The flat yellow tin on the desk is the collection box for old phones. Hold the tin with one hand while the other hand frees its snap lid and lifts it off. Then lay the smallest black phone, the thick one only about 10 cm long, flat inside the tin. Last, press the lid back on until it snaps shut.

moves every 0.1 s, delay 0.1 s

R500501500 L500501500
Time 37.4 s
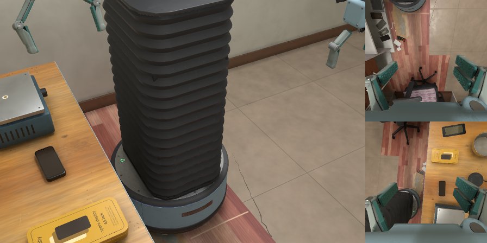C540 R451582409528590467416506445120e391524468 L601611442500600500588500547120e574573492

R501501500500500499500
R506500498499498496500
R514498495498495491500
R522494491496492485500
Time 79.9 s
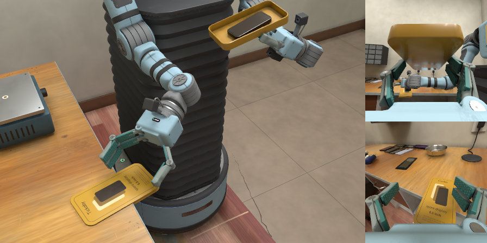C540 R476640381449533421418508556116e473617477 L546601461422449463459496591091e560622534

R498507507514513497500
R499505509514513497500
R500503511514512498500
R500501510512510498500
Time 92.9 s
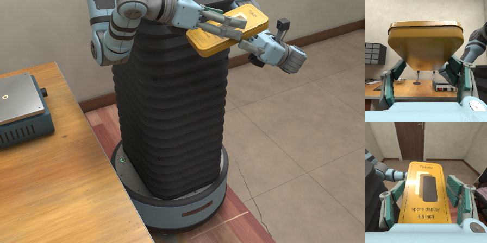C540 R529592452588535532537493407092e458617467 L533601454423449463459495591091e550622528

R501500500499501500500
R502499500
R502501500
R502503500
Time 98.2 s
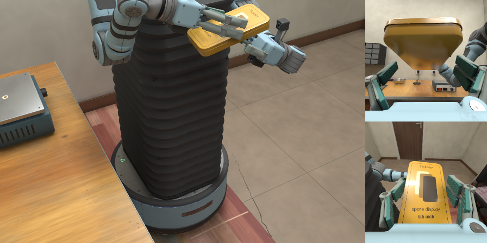C540 R530592452588536530535491407092e459617468 L533601454423449463460495591120e550622528

R497498499 L522512512501500497500
R492496496 L528513516502500495500
R483496487501503498500 L531509519504501491500
R477498479502506496500 L531505520505501487500
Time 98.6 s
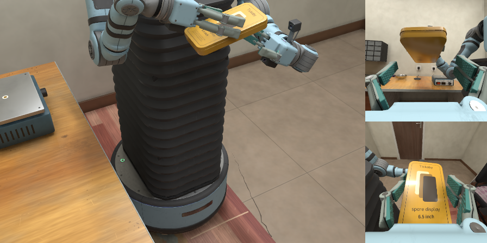C540 R528590451589536530535491407092e456616466 L543606460420454462459495591120e558622532

R477507473503510493500 L530503521506501486500
R481517469503514491500 L529502521506501486500
R483522468502517490500 L524502517505500489500
R483522470501518490500 L517501512503500492500
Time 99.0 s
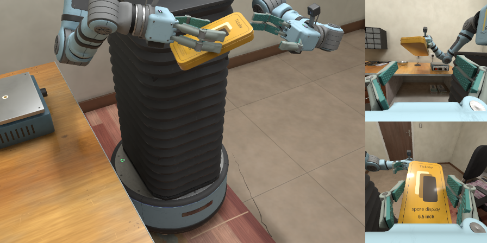C540 R518594439596525516519492402092e435616466 L556607468412475459459496591120e572619540

R482521470500519490500 L509501507502501496500
R482519471499519492500
R482518472498519492500 L499501500500500500500
R482517473497519492500
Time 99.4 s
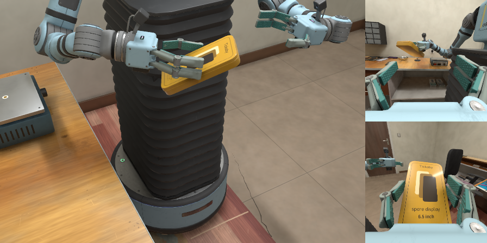C540 R511602426599511490491491401092e420616475 L560607471411481459459495591120e577617543

R482516475497519494500
R482515476497519494500
R482515476498519495500
R481515476498520495500
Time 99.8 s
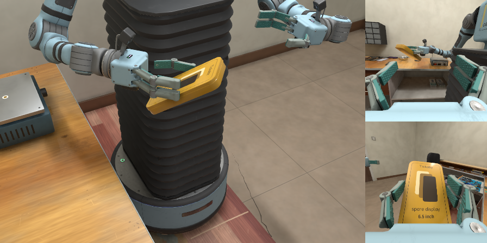C540 R504607417594502467468489406092e414616483 L560607471411481459459495591120e577617543

R480514477499520495500
R480514478500520495500
R481513479501520496500
R480513479501520496500
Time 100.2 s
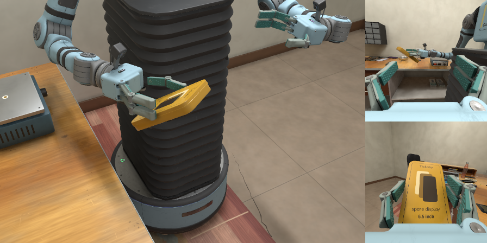C540 R494613405579494439439492421092e415619489 L560607471411481459459495591120e577617543

R480513480501520495500
R480513480502520495500
R480513479503520495500
R480513480503520495500
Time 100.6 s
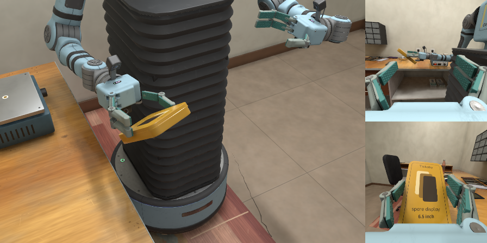C540 R486617397559491420419498441092e420622494 L560607471411481459459495591120e577617543

R480512480503520496500
R481512480503519496500
R481513480504520496500
R481513480505520497500
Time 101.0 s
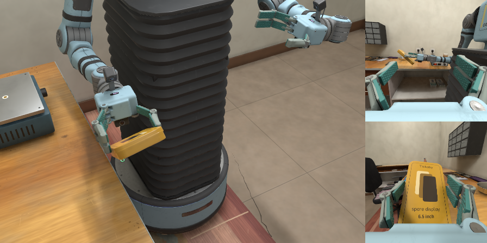C540 R478621388534491406406506465092e427624494 L560607471411481459459495591120e577617543

R482514481506520498500
R484513481506519499500
R485513481507519500500
R485514482508519500500
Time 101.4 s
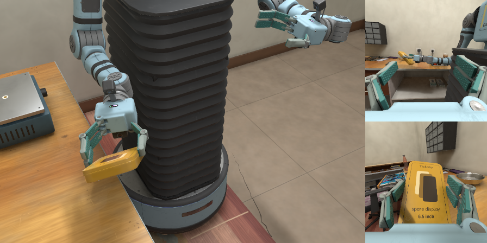C540 R470626379506498400401511494092e437626491 L560607471411481459459495591120e577617543

R486514482509518500500
R487513482510517500500
R488512483512516501500
R488512484513516501500
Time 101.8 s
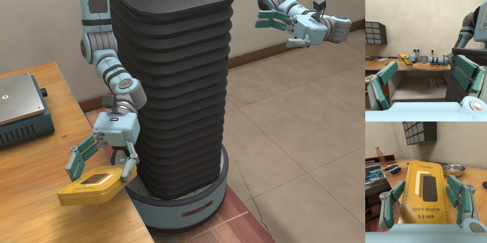C540 R463631371480511403403510521092e447624482 L560607471411481459459495591120e577617544

R488510486513515500500
R489509487514515500500
R489508489515514500500
R489507491515513500500
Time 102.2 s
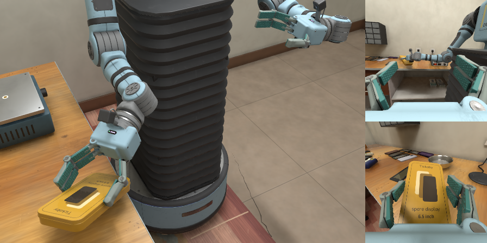C540 R458635365462526411409504541092e455619470 L560607471411481459459495591120e577617544

R489504493516512499500
R489503495516512498500
R489505498516512498500
R490509500515511498500
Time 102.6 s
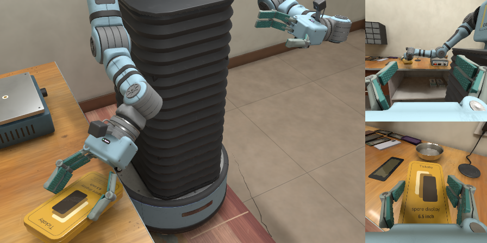C540 R453637362447545428418494557092e460610458 L560607471411481459459495591120e577617543

R494520501511508498500
R497529502506504499500
R500524501
R502515501
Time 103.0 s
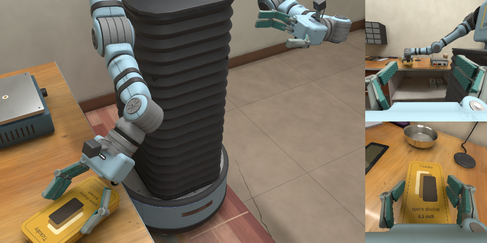C540 R450645362440556443425486565092e464600450 L560607470411481459459495591120e577617544

R502507501
hold
hold
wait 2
R500502500500500500528
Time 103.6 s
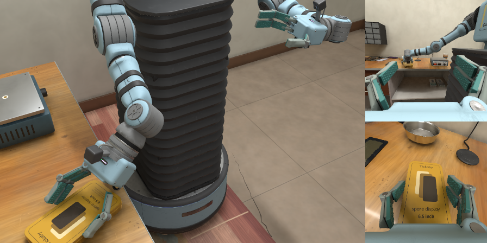C540 R450649362440557443425486565092e465598449 L560607471411481459459495591120e577617543

hold
hold
hold
hold
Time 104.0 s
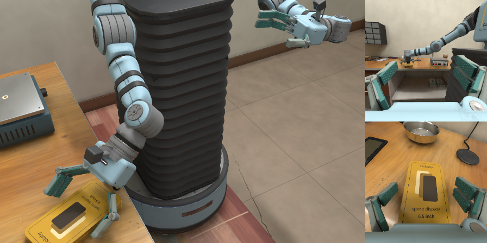C540 R450649362440557443425486565120e465598448 L560607471411481459459495591120e577617543

hold
R500498500
R502487501
R504475504
R510464510
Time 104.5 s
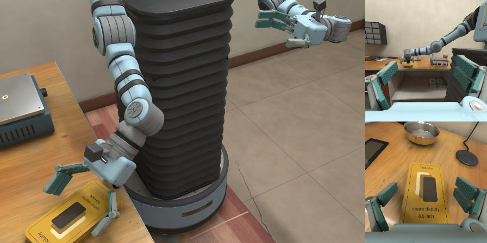C540 R451647362440557443425486565120e464600450 L560607471411481459459495591120e577617543

R515459516
R514465516
R510475512
R505488505
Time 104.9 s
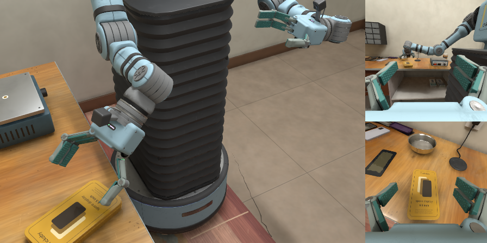C540 R456631368441557443424487564120e465605455 L560607471411481459459495591120e577617543

R502497501
hold
hold
hold
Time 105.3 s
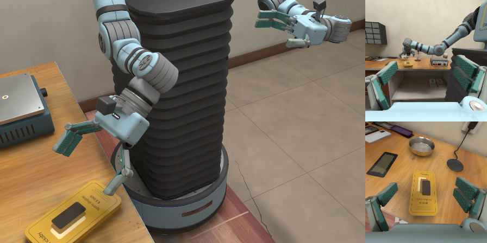C540 R458627369441557443425486565120e466605455 L560607471411481459459495591120e577617543

hold
hold
hold
hold
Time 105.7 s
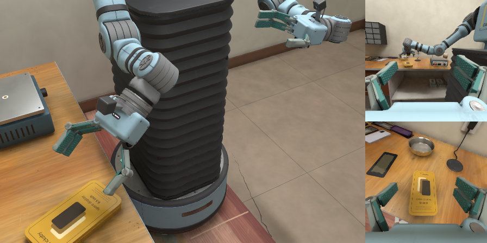C540 R458627369440557443425486565120e466605455 L560607471411481459459495591120e577617543

hold
hold
hold
hold
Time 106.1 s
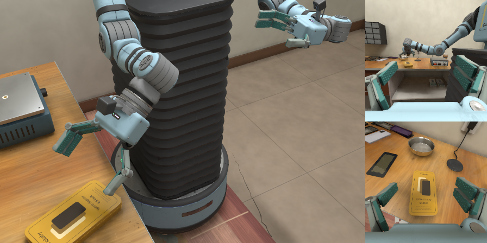C540 R458627369440557443425486565120e466605455 L560607471411481459459495591120e577617543

done
